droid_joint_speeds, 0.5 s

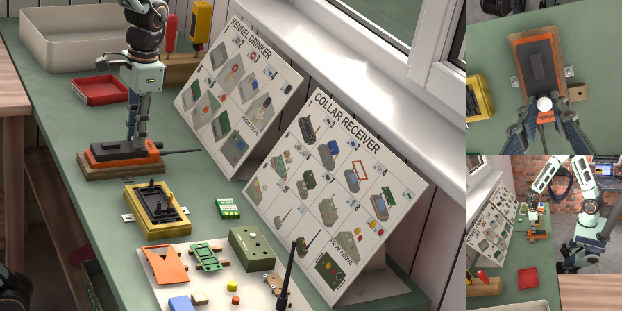R joints 22 32 52 121 -36 45 -151, 408 148 899, 0 0 -100, -41 91 0, 23. Torso joints 340. Base. Camera 415 -1330 1697, 12 87 -49, 99 -7 13

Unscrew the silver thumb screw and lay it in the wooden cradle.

[-0.01, -0.01, -0.01, 0.00, 0.02, -0.01, 0.05, 0.75, 0.000, 0.000, 0.000, 0.000]
